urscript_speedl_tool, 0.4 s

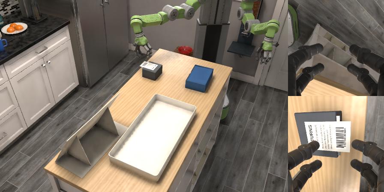R -5 1104 1790, 21 97 -12, -84 25 48, 50, tips 18 -33 146, 18 33 146, -18 33 147, -18 -33 147. L 846 1130 1749, -9 99 -14, 15 -13 -98, 40, tips 19 28 146, 18 -28 146, -18 -28 146, -18 28 147. Base. Camera 2133, 0 64 77, 100 1 0

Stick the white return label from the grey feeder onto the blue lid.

speedl(in_tool([0.016, 0.024, 0.114, 0.00, -0.01, -0.02]), a=5) # right
rq_move(154) # right
set_thumb([0.000, 0.000, 0.000]) # right
set_index([0.000, 0.000, 0.000]) # right
set_middle([0.000, 0.000, 0.000]) # right
set_ring([0.000, 0.000, 0.000]) # right
speedl(in_tool([-0.001, 0.000, 0.000, 0.00, 0.00, 0.00]), a=5) # left
rq_move(173) # left
set_thumb([0.000, 0.000, 0.000]) # left
set_index([0.000, 0.000, 0.000]) # left
set_middle([0.000, 0.000, 0.000]) # left
set_ring([0.000, 0.000, 0.000]) # left
set_base([0.000, 0.000, 0.000])
